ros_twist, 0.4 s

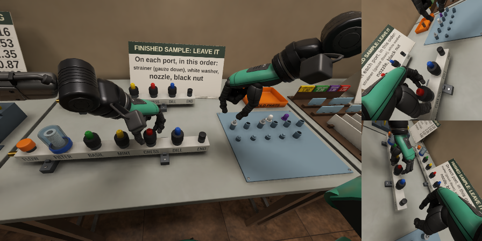R 370 -260 175, 0 0 -100, 82 57 0, 13, tips 15 27 124, 15 66 125, 6 44 74, -10 40 66, -22 39 60. L 423 -44 96, 0 0 -100, -56 83 0, 44, tips 15 -17 124, 24 -76 125, 6 -77 125, -10 -40 66, -21 -40 59. Base. Head -19 36. Camera 149 -28 408, 67 -26 -69, -32 -95 5

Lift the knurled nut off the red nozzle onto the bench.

right_twist: {linear: {x: 0.000, y: 0.000, z: 0.000}, angular: {x: 0.00, y: 0.00, z: 0.00}}
right_gripper: {position: 0.013}
right_thumb: {thumb_x: 0.000, thumb_y: 0.000, thumb_z: 0.000}
right_index: {index_x: 0.000, index_y: 0.000, index_z: 0.000}
right_middle: {middle_x: 0.000, middle_y: 0.000, middle_z: 0.000}
right_ring: {ring_x: 0.000, ring_y: 0.000, ring_z: 0.000}
right_little: {little_x: 0.000, little_y: 0.000, little_z: 0.000}
left_twist: {linear: {x: 0.003, y: 0.000, z: -0.002}, angular: {x: 0.00, y: -0.01, z: -1.58}}
left_gripper: {position: 0.045}
left_thumb: {thumb_x: 0.000, thumb_y: 0.000, thumb_z: 0.000}
left_index: {index_x: 0.000, index_y: 0.000, index_z: 0.000}
left_middle: {middle_x: 0.000, middle_y: 0.000, middle_z: 0.000}
left_ring: {ring_x: 0.000, ring_y: 0.000, ring_z: 0.003}
left_little: {little_x: -0.001, little_y: 0.003, little_z: 0.002}
cmd_vel: {linear: {x: 0.000, y: 0.000}, angular: {z: 0.000}}
head: {pan: 0.00, tilt: 0.00}
